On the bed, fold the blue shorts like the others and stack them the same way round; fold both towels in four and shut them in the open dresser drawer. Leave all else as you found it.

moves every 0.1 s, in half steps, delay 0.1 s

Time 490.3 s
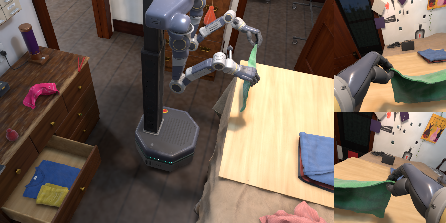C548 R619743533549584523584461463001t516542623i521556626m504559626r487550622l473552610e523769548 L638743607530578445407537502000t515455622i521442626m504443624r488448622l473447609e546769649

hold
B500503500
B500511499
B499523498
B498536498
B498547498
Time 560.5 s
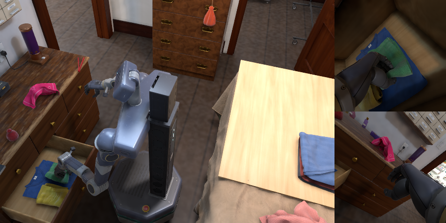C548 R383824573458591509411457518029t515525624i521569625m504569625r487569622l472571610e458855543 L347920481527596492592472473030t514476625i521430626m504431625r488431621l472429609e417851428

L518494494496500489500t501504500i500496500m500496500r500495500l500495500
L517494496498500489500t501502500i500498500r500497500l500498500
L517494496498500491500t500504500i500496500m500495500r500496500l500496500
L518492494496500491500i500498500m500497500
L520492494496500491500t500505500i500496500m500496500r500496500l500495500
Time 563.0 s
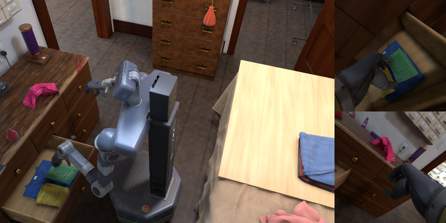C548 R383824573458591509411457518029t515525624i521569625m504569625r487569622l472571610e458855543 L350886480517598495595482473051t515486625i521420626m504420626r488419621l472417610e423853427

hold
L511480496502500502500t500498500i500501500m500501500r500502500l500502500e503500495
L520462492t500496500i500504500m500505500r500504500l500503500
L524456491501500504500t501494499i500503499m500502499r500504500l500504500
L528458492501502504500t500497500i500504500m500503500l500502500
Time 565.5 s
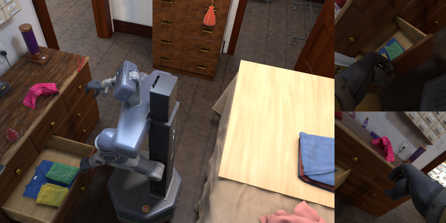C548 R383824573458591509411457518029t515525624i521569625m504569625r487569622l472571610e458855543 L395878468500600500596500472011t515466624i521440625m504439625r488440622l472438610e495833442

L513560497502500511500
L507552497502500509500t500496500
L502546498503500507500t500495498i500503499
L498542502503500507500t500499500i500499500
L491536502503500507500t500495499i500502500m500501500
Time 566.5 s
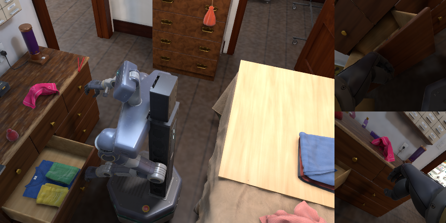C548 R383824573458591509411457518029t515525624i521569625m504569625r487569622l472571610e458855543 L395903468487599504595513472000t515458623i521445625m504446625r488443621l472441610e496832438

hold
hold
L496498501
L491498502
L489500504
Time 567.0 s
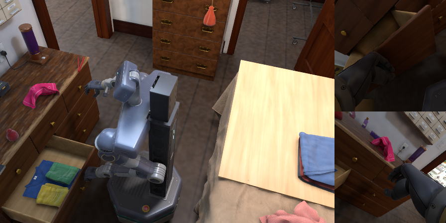C548 R383824573458591509411457518029t515525624i521569625m504569625r487569622l472571610e458855543 L394904468487599504595514472002t515462624i521444626m504444625r488443621l472441610e496832438

L485500505502500502500
L480498506
L476498507m500498501
L467500509m500493503
L463500510500500502500m500491503
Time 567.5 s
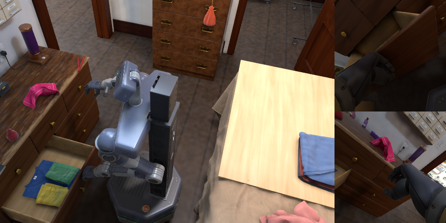C548 R383824573458590509411457518029t515525624i521569625m504569625r487569622l472571610e458855543 L390904469485599504595516472000t515462624i521444626m504451623r488443621l472441610e493836439

L459500512m500490503
L456498513502500500500m499489503
L454498515502502500500m499488504
L452498514500502502500m499488503
L448496515500500502500m500488503
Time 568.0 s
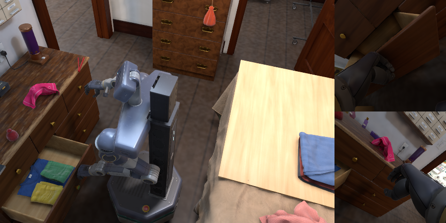C548 R383824573458590509411457518029t515525624i521569625m504569625r487569622l472571610e458855543 L381904472483598505595518473001t515462624i521444626m504448624r488443621l472441610e487841441

L445496517502500502500m500488503
L443496516501502504500m500488503
L443494516
L441492518500502502500m500489502
L439492520501502504500
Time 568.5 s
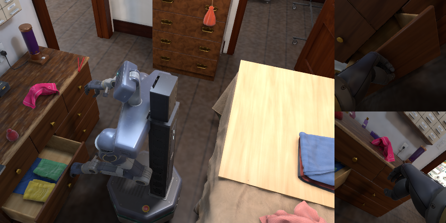C548 R383824573458590509411457518029t515525624i521569625m504569625r487569622l472571610e458855543 L367904476481598506594520474002t515462624i521444626m504444625r488443621l472441610e473849442

L439492520
L441492518501502504500
L441490518501502506500
L440490520
L440490520499502504500
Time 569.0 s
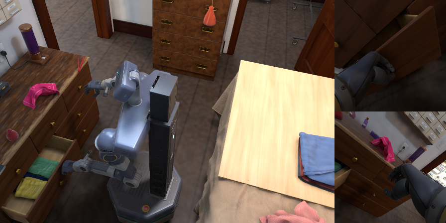C548 R383824573458590509411457518029t515525624i521569625m504569625r487569622l472571610e457855543 L353905480478597507594523474003t515462624i521444626m504444625r488443621l472441610e459854441

L441490518501502506500
L443490518
L445490517501502504500
L447488517501502504500
L449488518499502506500
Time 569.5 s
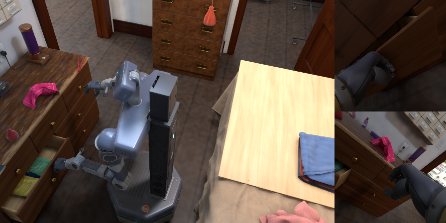C548 R383824573458591509411457518029t515525624i521569625m504569625r487569622l472571610e458855543 L340905483475597508593526474003t515462624i521444626m504444625r488443621l472441610e448856439

L452488516
L454490515501502504500
L458490515
L460488514
L465488513499502504500m500490503
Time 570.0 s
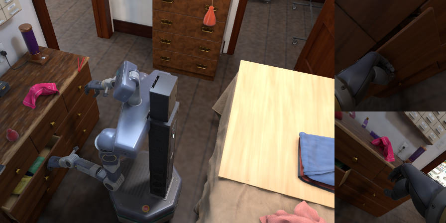C548 R383824573458590509411457518029t515525624i521569625m504569625r487569622l472571610e458855543 L329905487473596508592529475003t515462624i521444626m504444625r488443621l472441610e434856438

L467488511
L471488510
L473488511502502502500
L478490509m500492501e473494494
L482488506
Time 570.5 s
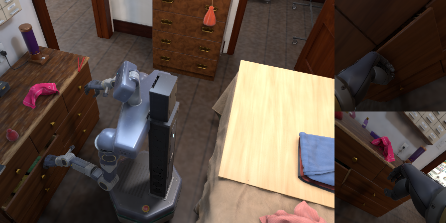C548 R383824573458591509411457518029t515525624i521569625m504569625r487569622l472571610e458855543 L323905488471595509592530475003t515462624i521444626m504443626r488443621l472441610e428855437

Lm500492501
Lm500492502
L491490504500502502500
hold
hold
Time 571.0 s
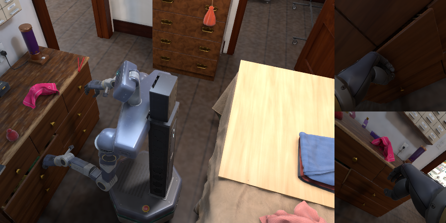C548 R383824573458591509411457518029t515525624i521569625m504569625r487569622l472571610e458855543 L322905489471595509592531475003t515462624i521444626m504444626r488443621l472441610e427855437

hold
L489490506
L484490507
L484490507
L484490507
L484490507
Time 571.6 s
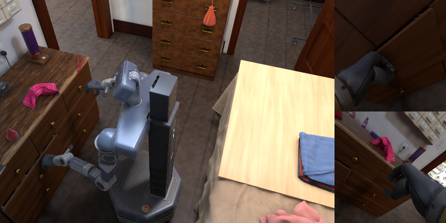C548 R383824573458591509411457518029t515525624i521569625m504569625r487569622l472571610e458855543 L320905489471595509592531475003t515462624i521444626m504444626r488443621l472441610e426855437

L484490507m500492501
L484488507
L482488508
L482490508
L484490507
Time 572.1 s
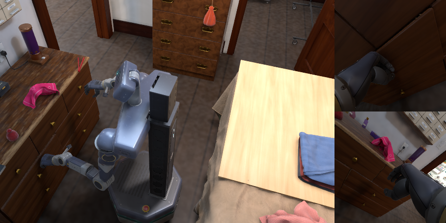C548 R383824573458591509411457518029t515525624i521569625m504569625r487569622l472571610e458855543 L318905490471595509592531475002t515462624i521444626m504445624r488443621l472441610e423854437

L484488507m500491503
L484488509
L484490509
L484490507
L484490507
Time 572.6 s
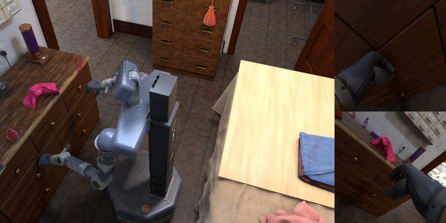C548 R383824573458591509411457518029t515525624i521569625m504569625r487569622l472571610e458855543 L315905490471595509592531475002t515462624i521444626m504444625r488443621l472441610e420854438

L484490509m499491502
L482490508
L500500500500500500500
Lm500485504
Lm500489502
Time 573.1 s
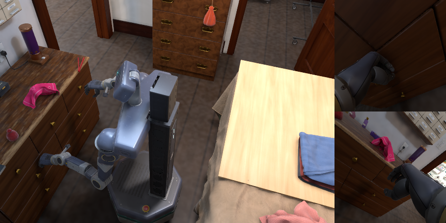C548 R383824573458591509411458518029t515525624i521569625m504569625r487569622l472571610e458855543 L315905491469595509592532476003t515462624i521444626m504442626r488443621l472441610e420854438

hold
Lm500492501
Lm500493502
Rt500498500i500502500m500502500r500502500l500502500 Lt500502500i500499499m500492501r500499500l500499500
L502494500
Rt500498500i500502500m500502500r500502500l500502500 L515494497t500502501i500497500m499492501r500498500l500498500
Rl500502500 L524494495t500502501m499493501r500498500
Rt500498500i500502500m500502500r500502500l500502500 L530496494498502498500t501503500i500497500m500500499r500497500l500497500
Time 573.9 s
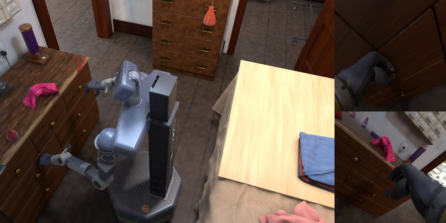C548 R383824573458591509411458518033t515523624i521571625m504571625r487571622l472573610e458855543 L317904490470595509592532475010t514464624i521442625m504435627r488442621l472440610e424855438

Rl500502500 L532496493i500498500m501505499
Rt500498500i500502500m500502500r500502500 L532494493t500502500i500498500r500498500l500498500
Rt500498500i500502500m500502500r500502500l501502500 L531494490t500503500i500497500m500502499r500498500l500498500
Rt500498500 L531492490500502500500t500502500r500498500
Rt500497500i500503500m500502500r500502500l500503500 L531490490t500503500i500497500m500498500r500497500l500497500
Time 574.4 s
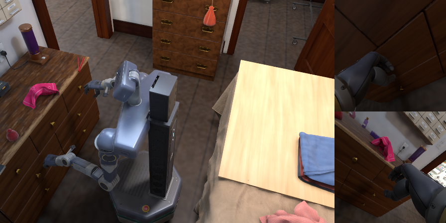C548 R383824573458591509411457518038t515520624i521574625m504574625r487574622l473576610e458855543 L326903488471595509592531474014t515468624i521439625m504438625r488438621l472436610e434856437

Ri500502500 L529490490
Rt500496500i500503500m500503500r500503500l500503500 L527488489498500500500t500504500i500496500m500496500r500496500l500495500
Rt500498500i500501500m500502500r500502500 L527486489t500501500i500499500m500498500r500499500l500499500
Rt500496500i500504500m500504500r500504500l500504500 L526478491500502500500t500506500i500494500m500494500r500494500l500494500
Rt500499500i500502500m500502500r500502500l500501499 L524468491t500502500i500499500m500499500r500498500l500499500
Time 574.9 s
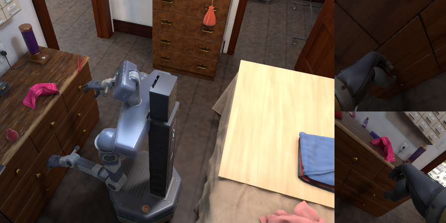C548 R383824573458591509411457518046t515516624i521577625m504577625r487577622l473580610e458855543 L334900485471595508591531473022t515471624i521435625m504435625r488434621l472432610e443856438

Rt500495500i500505500m500505500r500505500l500505499 L523454489t500508500i500492500m500493500r500492500l500492500
Rt500498500i500501500m500501500r500501500l500501500 L523442489500500502500t500501500i500499500m500499500r500499500l500499500
Rt500494500i500506500m500506500r500506500l500506500 L522432491t500509500i500492500m500491500r500492500l500492499
Rt500499500i500501500m500501500r500501500l500501500 L522428491t500501500i500499500m500499500r500499500l500499499
Rt500494500i500506500m500506500r500506500l501504500 L521424490502502502500t500509500i500491500m500491500r500492500l500491500
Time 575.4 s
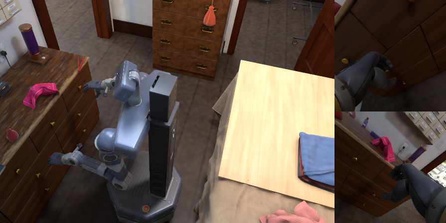C548 R383824573458591509411457518055t515512624i521582625m504582625r487582622l472584609e458855543 L339887483470595509591532473034t515478625i521429625m504428625r488428622l472426610e449856439

Rt501499500i500501500m500501500r500501500l500501500 L519422490t500501500i500499500m500499500r500499500l500499500
Rt501493500i500507500m500507500r500507500l500504500 L515422489t500509500i500492500m500492500r500492500l500492500
Rt500499500i500501500m500501500r500501500l500501500 L514426491t500501500i500499500m500499500r500499500l500499500
Rt500493500i500507500m500507500r500507500l500506498 L514430491502500502500t500509500i500492500m500492500r500491500l500492500
Rt500499500i500501500m500501500r500501500l500502499 L513434488501500504500t500501500i500499500m500499500r500499500l500496500
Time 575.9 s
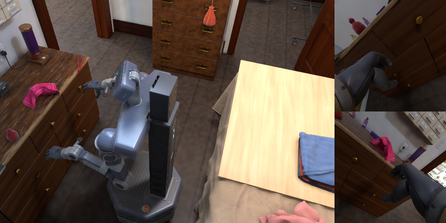C548 R383824573458591509411457518067t515506624i521588625m504588625r487588622l472590609e458855543 L344864480468594510590533472051t515486625i521420625m504420626r487420622l472417609e449856439

Rt500493500i500507500m500507500r500507500l500507497 L511438488501500504500t500508500i500492500m500492500r500492500l501496500
Rt500498500i500501500m500501500r500501500l500501500 L511438488t501501500i500499500m500499500r500499500
Rt500493500i500507500m500507500r500507499l500504499 L511438486502500502500t501509500i500491500m500491500r500491500l500494498
Rt500498500i500501500m500502500r500502499l500501500 L509440486501500504500t500504500i500498500m500498500r500498500l500498499
Rt500493500i500506500m500507500r501507500l500505497 L507442487t500510500i500491500m500491500r500491500l499492497
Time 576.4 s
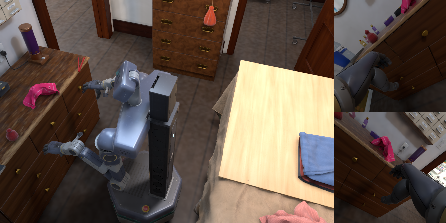C548 R383824573458591509411457518083t515498624i521596626m504596626r487596622l472596607e458855543 L347846476465593511589537473068t515495625i521411626m504411626r487411622l473410609e443856439

Rt500498500i500501500m500502500r501502500l500503499 L507444487502500502500t500504500i500496500m500497500r500497500l499496499
Rt500494500i500505500m500506500r500506500l500505497 L507446487502500502500t500509500i500490500m500490500r500490500l500493497
Rt500498500i500502500m500502500r500502500l500502499 L507446485501500504500t500504500i500495500m500496500r500496500l500496498
Rt500495499i500505499m500505500r500505500l500504498 L505448487t500508499i500495500m500491500r500491499l500492496
Rt500498500i500501500m500502500r500502500l500502499 L504450489500500502500t500503499i500497499m500496499r500496499l499495498e442492484
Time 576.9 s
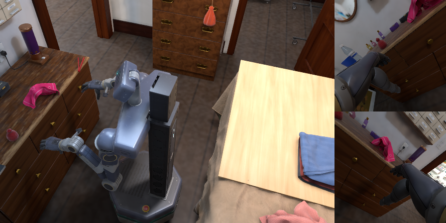C548 R383824573458591509411457518094t515492624i521601626m504601626r488602622l472601604e458855543 L348831473462592512588540473088t515505625i521401626m504402626r487401622l473403606e431856437

Rt500496499i500505499m501504500r500504500l500503498 L503452488500500502500t500506498i500494498m500493499r500493500l499494497
Rl500502499 L503456488502500502500
L504470493
hold
L500496500
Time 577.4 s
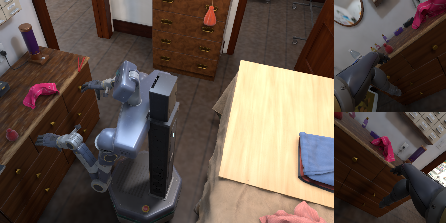C548 R383824573458591509411457518096t515488623i521604625m504606626r488607622l472605602e458855543 L349821470461591513587541473096t515512623i521395624m504394625r487393622l472395602e420853434

L500498500
hold
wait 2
R500498498
hold
hold
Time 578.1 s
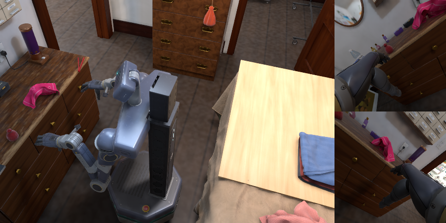C548 R383824573458591509411457518096t515488623i521604625m504606626r488607622l472605602e458855543 L349821470461591513587541473096t515512623i521395624m504394625r487393622l472395602e420853434

R502498500
hold
hold
hold
hold
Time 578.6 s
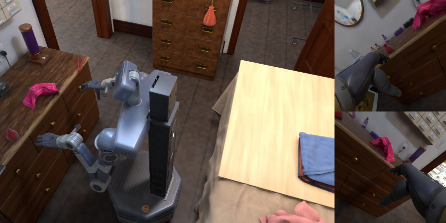C548 R383824573458591509411457518096t515488623i521604625m504606626r488607622l472605602e458855543 L349821470461591513587541473096t515512623i521395624m504394625r487393622l472395602e420853434

hold
hold
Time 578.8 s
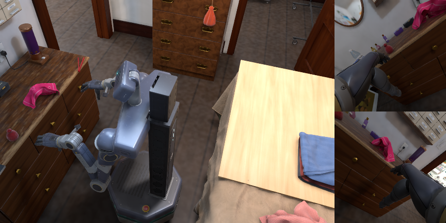C548 R383824573458591509411457518096t515488623i521604625m504606626r488607622l472605602e458855543 L349821470461591513587541473096t515512623i521395624m504394625r487393622l472395602e420853434

hold
hold
hold
hold
hold
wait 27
done
